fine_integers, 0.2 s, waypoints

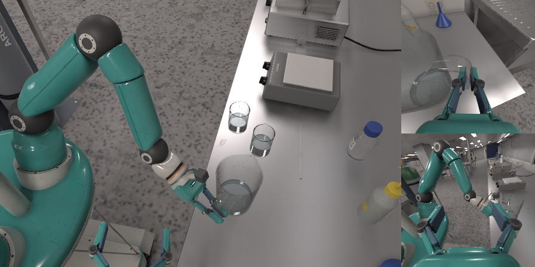R 458 -81 354, -16 98 -7, 98 15 -15, 96. L 596 62 138, 78 -37 -50, -43 -90 -1, 9. Camera 609 -261 902, -11 59 -80, 98 19 0
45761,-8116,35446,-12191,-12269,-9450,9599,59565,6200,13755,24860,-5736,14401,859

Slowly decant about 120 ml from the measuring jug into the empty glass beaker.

45760,-8138,35444,-12183,-12272,-9454,9600,60903,2777,12308,25326,-5218,14807,23
